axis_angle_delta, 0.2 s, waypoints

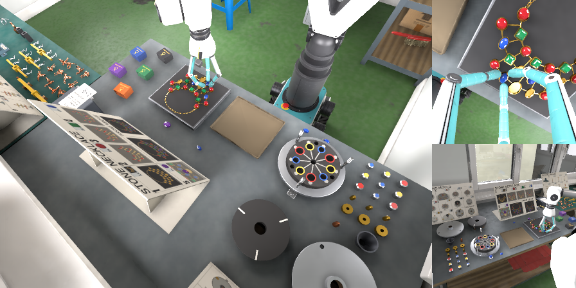R 428 -305 34, 0 0 -100, -7 -100 0, 18, tips 0 -13 200, 13 7 200, -16 9 199. Base. Camera 898 60 668, -37 -29 -88, -51 86 -7

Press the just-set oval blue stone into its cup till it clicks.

position: -0.2 -0.1 1.4; gripper: 1.8; thumb: 0.0 -0.2 0.0; index: 0.0 0.0 0.0; middle: 0.3 -0.1 0.0
base: 0.0 0.0 0.0
